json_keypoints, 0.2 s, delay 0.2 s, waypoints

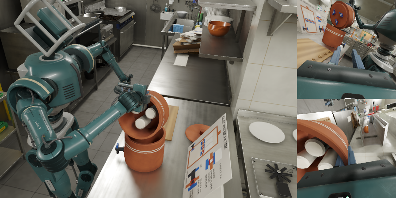R 481 -27 392, 16 93 -33, 7 32 94, 9. L 279 369 149, 25 -96 10, -95 -23 22, 34. Base. Camera 634 -941 919, -13 85 -51, 98 18 4
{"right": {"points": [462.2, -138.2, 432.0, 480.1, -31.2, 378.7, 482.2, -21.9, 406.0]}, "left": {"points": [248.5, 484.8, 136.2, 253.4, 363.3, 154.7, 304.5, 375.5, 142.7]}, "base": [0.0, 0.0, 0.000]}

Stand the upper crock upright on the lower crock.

{"right": {"points": [452.5, -125.2, 474.9, 478.3, -32.7, 402.3, 481.3, -22.4, 419.2]}, "left": {"points": [247.4, 484.9, 136.6, 252.3, 363.4, 155.1, 303.4, 375.6, 143.3]}, "base": [-0.2, -0.1, 0.000]}
